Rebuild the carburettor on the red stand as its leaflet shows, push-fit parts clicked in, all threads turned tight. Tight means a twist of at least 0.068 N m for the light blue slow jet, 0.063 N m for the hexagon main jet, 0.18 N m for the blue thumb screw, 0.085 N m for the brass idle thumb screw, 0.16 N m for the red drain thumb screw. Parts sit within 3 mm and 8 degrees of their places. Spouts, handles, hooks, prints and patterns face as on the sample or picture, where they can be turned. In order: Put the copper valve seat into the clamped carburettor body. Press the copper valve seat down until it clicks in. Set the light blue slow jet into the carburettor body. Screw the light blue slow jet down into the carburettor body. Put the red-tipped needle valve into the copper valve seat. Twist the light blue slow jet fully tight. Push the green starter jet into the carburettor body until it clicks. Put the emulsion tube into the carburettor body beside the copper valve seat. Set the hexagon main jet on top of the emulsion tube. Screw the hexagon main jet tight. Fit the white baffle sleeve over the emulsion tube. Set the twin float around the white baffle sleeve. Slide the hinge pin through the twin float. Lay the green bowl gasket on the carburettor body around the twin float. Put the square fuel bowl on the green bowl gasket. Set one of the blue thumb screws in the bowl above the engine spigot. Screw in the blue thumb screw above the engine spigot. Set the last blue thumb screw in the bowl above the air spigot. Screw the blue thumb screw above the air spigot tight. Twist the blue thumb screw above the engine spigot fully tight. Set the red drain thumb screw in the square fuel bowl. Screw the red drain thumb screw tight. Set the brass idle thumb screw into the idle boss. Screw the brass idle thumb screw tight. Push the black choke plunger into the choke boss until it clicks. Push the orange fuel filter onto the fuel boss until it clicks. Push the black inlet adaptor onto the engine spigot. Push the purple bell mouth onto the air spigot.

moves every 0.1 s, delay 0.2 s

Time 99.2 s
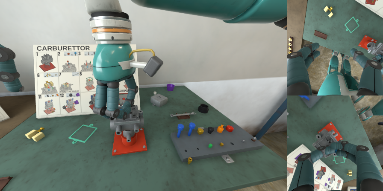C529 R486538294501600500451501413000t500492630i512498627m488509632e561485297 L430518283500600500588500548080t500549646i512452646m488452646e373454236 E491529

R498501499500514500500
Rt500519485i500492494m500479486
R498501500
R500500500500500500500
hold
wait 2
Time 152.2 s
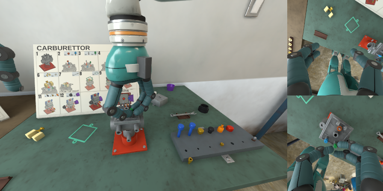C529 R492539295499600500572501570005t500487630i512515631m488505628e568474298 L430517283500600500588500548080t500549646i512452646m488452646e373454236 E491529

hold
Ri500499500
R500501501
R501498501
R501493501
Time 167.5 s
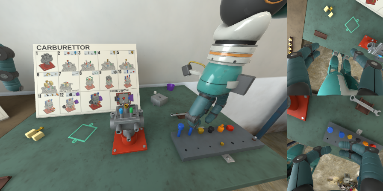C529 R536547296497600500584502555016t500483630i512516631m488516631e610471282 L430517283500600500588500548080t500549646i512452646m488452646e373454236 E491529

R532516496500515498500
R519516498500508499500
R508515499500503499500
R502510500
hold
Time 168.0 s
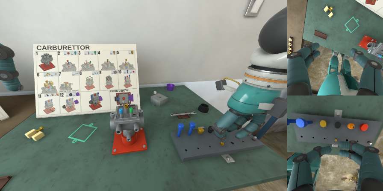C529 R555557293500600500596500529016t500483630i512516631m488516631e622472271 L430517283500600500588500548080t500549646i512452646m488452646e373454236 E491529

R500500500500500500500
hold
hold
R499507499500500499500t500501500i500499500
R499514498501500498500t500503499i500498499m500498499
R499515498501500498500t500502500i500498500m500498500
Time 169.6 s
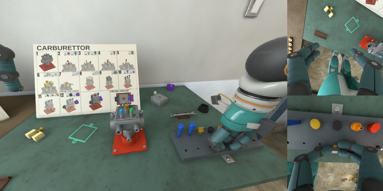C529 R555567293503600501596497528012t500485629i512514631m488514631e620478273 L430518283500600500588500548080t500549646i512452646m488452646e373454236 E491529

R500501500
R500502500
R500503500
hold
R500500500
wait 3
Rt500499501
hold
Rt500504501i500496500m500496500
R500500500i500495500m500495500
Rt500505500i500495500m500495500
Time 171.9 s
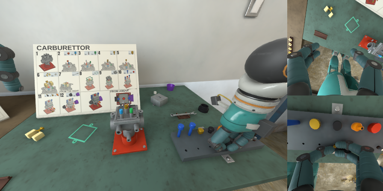C529 R555567293503600501596497528000t500490629i512509631m488505630e620478273 L430517283500600500588500548080t500549646i512452646m488452646e373454236 E491529

R500490500
R498482500500496500500
R493476501500490500500
R483474503499478500500
R473476504499467500500
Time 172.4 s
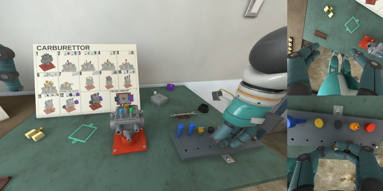C529 R555562293503600501595497532000t500490629i512509631m488505630e620476273 L430517283500600500588500548080t500549646i512452646m488452646e373454236 E491529

R466480505499462500500
R462483506498461500500
R460485506498462500500e467496525
R459484506499462500500
R460484506499462500500
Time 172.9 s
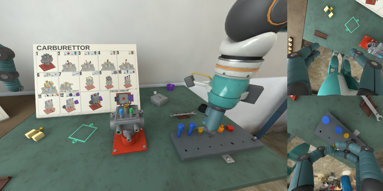C529 R538550295502600500558498582000t500490629i512509631m488505630e611473282 L430518283500600500588500548080t500549646i512452646m488452646e373454236 E491529

R461485506499462501500
R460484506500462501500
R460484506500462501500
R461484506500462500500
R461484506500461500500
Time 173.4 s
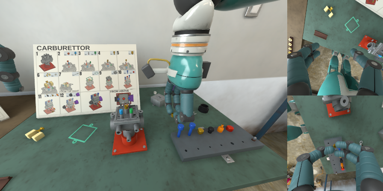C529 R516542298501600501490499599000t500490629i512509631m488505630e592470293 L430518283499600500588500548080t500549646i512452646m488452646e373454236 E491529

R460484506499461500500
R461485506499462501500
R465487505500467501500
R471489504501472501500
R481498503500481500500
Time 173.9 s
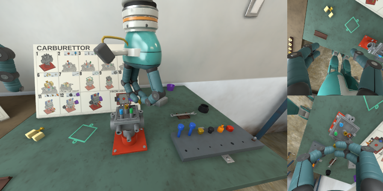C529 R495533301500600500427500569000t500490629i512509631m488505630e572468298 L430518283500600500588500548080t500549646i512452646m488452646e373454236 E491529

R490506502500490500500
R497507501500496500500
hold
hold
hold
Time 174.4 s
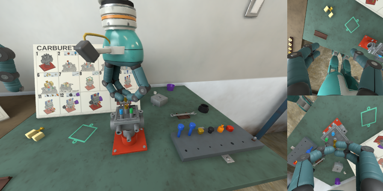C529 R488533302500600500413500549000t500490629i512509631m488505630e563468299 L430518283500600500588500548080t500549646i512452646m488452646e373454236 E491529

hold
R500501500
R500503500
R500505500
R500505500
R500504500t500502499i500495497
R500503500
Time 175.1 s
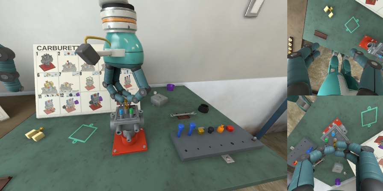C529 R488535302500600500413500549000t500490629i512509631m488505630e563469299 L430518283500600500588500548080t500549646i512452646m488452646e373454236 E491529

R500503500
hold
R500502500
R500502500
R500502500
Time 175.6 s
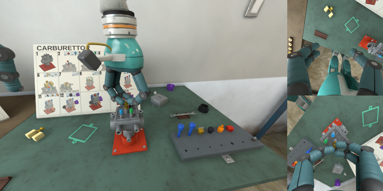C529 R488536302500600500413500549000t500490629i512509631m488505630e563470299 L430518283500600500588500548080t500549646i512452646m488452646e373454236 E491529

R500502500
R500500500
hold
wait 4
R502500499500523500500
R503501498500546500500t500504498i500494497m500499499
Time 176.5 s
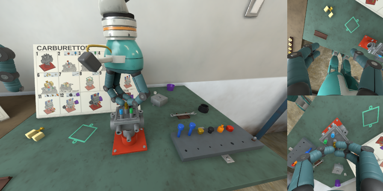C529 R488537302500600500413500549000t500490629i512509631m488505630e563470299 L430518283500600500588500548080t500549646i512452646m488452646e373454236 E491529

R503501498500554501500t500506497i500492496m500498498
R502501497500554501500
R501501497500555500500m500498499
R501501497500556500500i500492495
R500501497500556500500
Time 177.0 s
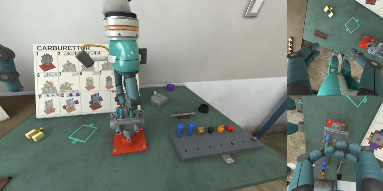C529 R489537301499600500468500595000t500490630i512509631m488503628e564471299 L430518283500600500588500548080t500549646i512452646m488452646e373454236 E491529

R500501497500556500500
R499501497500556500500
R499501497500556500500
R498501498500556500500
R498501498500555500500
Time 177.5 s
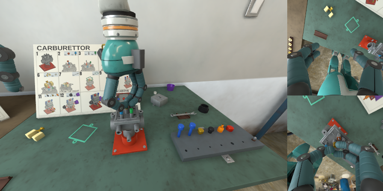C529 R488537300500600500565500576000t500490630i512509631m488502628e563472299 L430518283500600500588500548080t500549646i512452646m488452646e373454236 E491529

R497501499500556500500
R497501500500555500500e497499500
R497501500500556500500
R498501501500555500500
R498501501500555501500
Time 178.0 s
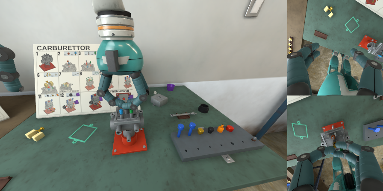C529 R487537299501600500598499482000t500490630i512509631m488502628e562473299 L430518283500600500588500548080t500549646i512452646m488452646e373454236 E491529

R498501502500556501500
R499501502500556500500
R499501502500552500500
R500501502500532500500
hold
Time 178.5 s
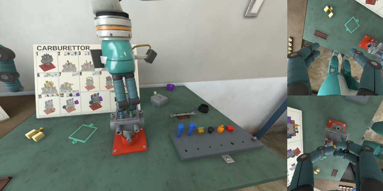C529 R486537300500600500535500406000t500490630i512509631m488502628e561474299 L430518283500600500588500548080t500549646i512452646m488452646e373454236 E491529

R500501500500502500500
hold
hold
Rt500504498i500494497
Rt500501499i500498499
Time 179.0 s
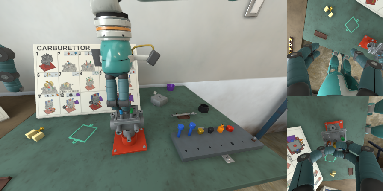C529 R485537300500600500506500400000t500490630i512509631m488502628e560474299 L430518283500600500588500548080t500549646i512452646m488452646e373454236 E491529

Rt500499500i500501500m500501500
Rt500498500i500502500m500502500
Rt500496500i500504500m500504500
Rt500495500i500505500m500505500
Rt500495500m500509501
Rt500498500i500503500m500508502
Rt500499500i500503500
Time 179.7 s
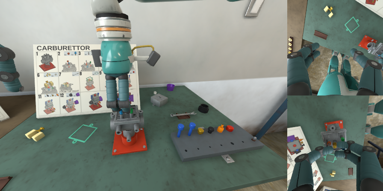C529 R486537300500600500507500400006t500486629i512512631m488506628e560475299 L430518283500600500588500548080t500549646i512452646m488452646e373454236 E491529

Rm500504502
R501499500500496500500
R506498501500476500500
R511497503500456500500
R511498503500446499500
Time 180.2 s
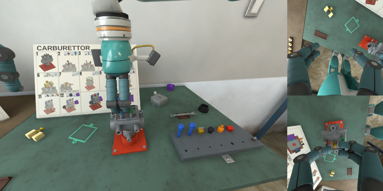C529 R485537300500600500514500401013t500484629i512515631m488514630e561474299 L430518283500600500588500548080t500549646i512452646m488452646e373454236 E491529

R503499502500444500500i500499500
R498499502500443500500
R497500502500443499500
R497500501500444499500
R497500500500444500500
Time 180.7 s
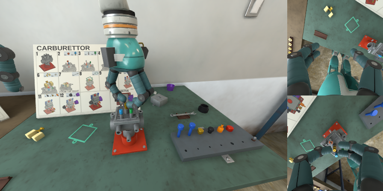C529 R488536302500600500591500458013t500484629i512515631m488514631e563473299 L430518283500600500588500548080t500549646i512452646m488452646e373454236 E491529

R497500500500444500500
R497501500500443500500
R498500499500444500500
R498500498500444500500
R498500498500444499500
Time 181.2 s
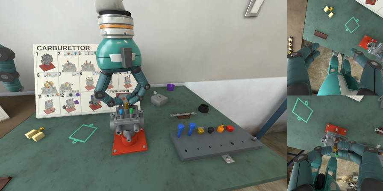C529 R486536302500600500575500566013t500484629i512515630m488514631e561472299 L430518283500600500588500548080t500549646i512452646m488452646e373454236 E491529

R498500498500443499500
R499500498500443500500
R500500497500444500500
R501500497500444500500
R501500497500443500500
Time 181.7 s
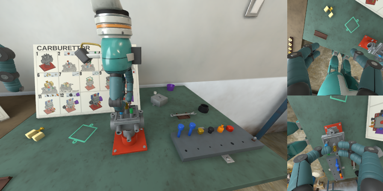C529 R486536301500600501490499600013t500484629i512515630m488514631e561471299 L430518283500600500588500548080t500549646i512452646m488452646e373454236 E491529

R502500498500443499500
R502500498500448499500
R501500499499468500500
R500500499499488500500
R500500500
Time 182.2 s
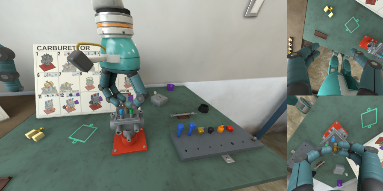C529 R486536299500600500412500547013t500484629i512515630m488514631e561471299 L430518283500600500588500548080t500549646i512452646m488452646e373454236 E491529

hold
Rt500504500i500496500m500496500
Rt500505500i500495500m500495500
Ri500495500m500495500
Rt500504500i500495500m500495500
Rt500503500i500495500m500495500
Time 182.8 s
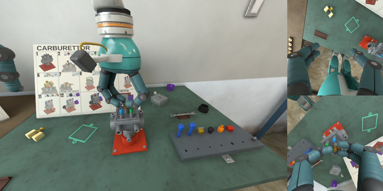C529 R486536299500600500410500543008t500487629i512512631m488512631e562471299 L430518283500600500588500548080t500549646i512452646m488452646e373454236 E491529

Rt500504500i500495500m500495500
Rt500502498i500498499m500497498
Rt500509493i500494496m500491494
Rt500515487i500490492m500486489
Rt500517486i500489492m500484489
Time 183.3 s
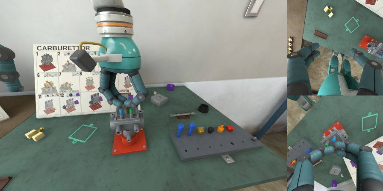C529 R486536299500600500410500543000t500490630i512506630m488509632e561471299 L430518283500600500588500548080t500549646i512452646m488452646e373454236 E491529

R500500500500504500500t500518486i500491494m500482488
R499500501500523500500i500493496
R498500502500544500500i500493496m500481488
R498500503500554500500t500518487i500493496m500480488
R498500503501556500500
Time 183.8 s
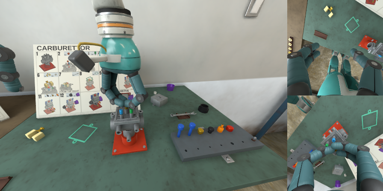C529 R486536299500600500417500555000t500491629i512499626m488510631e561471299 L430518283500600500588500548080t500549646i512452646m488452646e373454236 E491529

R499500504501556500500
R500500504500556501500
R501501504500557501500t500519486i500492495m500479487e501499500
R502501504500557500500
R502501503500556500500
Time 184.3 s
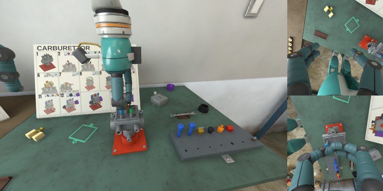C529 R486536301500600500504500600000t500491630i512499627m488510632e561472299 L430518283500600500588500548080t500549646i512452646m488452646e373454236 E491529

R503501503500556500500
R504501502500556500500t500519485i500492494m500478485
R504501502500556500500
R505501501500556500500
R505501500500557500500
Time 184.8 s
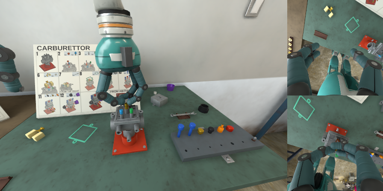C529 R486536302500600500589500546000t500492630i512498627m488510633e561472299 L430518283500600500588500548080t500549646i512452646m488452646e373454236 E491529

R505501499500557500500
R504501498500557500500
R504501497500556500500
R503501497500556500500
R502501496500556500500
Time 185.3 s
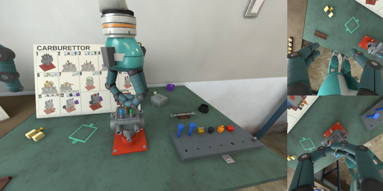C529 R488536302500600500584500446000t500492630i512498627m488510633e563473299 L430518283500600500588500548080t500549646i512452646m488452646e373454236 E491529

R502501496500552500500
R501501497500533500500
hold
hold
hold
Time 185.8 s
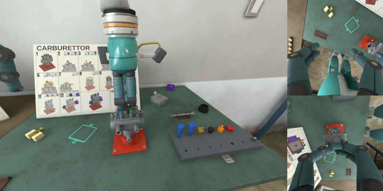C529 R489536301500600500508500400000t500492630i512498627m488510633e564474299 L430518283500600500588500548080t500549646i512452646m488452646e373454236 E491529

Rt500510493i500496497m500488493
Rt500499500i500499500m500499500
Rt500498500i500501500m500501500
Rt500497500i500503500m500503500
R500501499500500500500t500496500i500505500m500505500
Rt500493500i500513501m500508499
Rt500495499i500513502m500504499
Ri500511502m500502499
